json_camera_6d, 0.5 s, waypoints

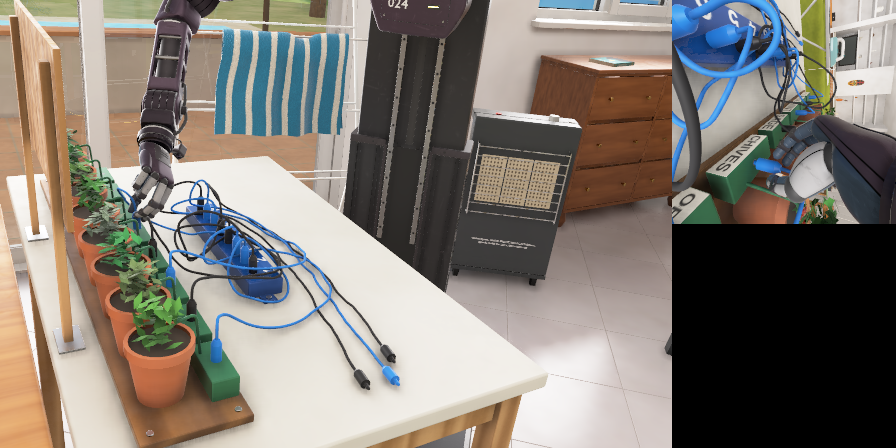R -340 -23 1112, -53 84 -9, 66 35 -66, 18, tips 13 24 104, 20 54 105, 5 55 105, -9 34 55, -18 33 50. Base. Camera 536, 9 -91 -40
{"arm": {"position": [-0.340, -0.023, 1.112], "rotation": [0.526, 0.409, 0.746, 0.663, 0.352, -0.661], "gripper": 0.018, "thumb": [0.013, 0.024, 0.104], "index": [0.020, 0.054, 0.105], "middle": [0.005, 0.055, 0.105], "ring": [-0.009, 0.034, 0.055], "little": [-0.018, 0.033, 0.050]}, "base": [0.000, 0.000, 0.000]}

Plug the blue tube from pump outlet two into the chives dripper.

{"arm": {"position": [-0.338, -0.025, 1.110], "rotation": [0.880, 0.232, 0.414, 0.298, 0.408, -0.863], "gripper": 0.018, "thumb": [0.013, 0.024, 0.104], "index": [0.020, 0.054, 0.105], "middle": [0.005, 0.055, 0.105], "ring": [-0.009, 0.034, 0.055], "little": [-0.018, 0.033, 0.050]}, "base": [0.000, 0.000, 0.000]}
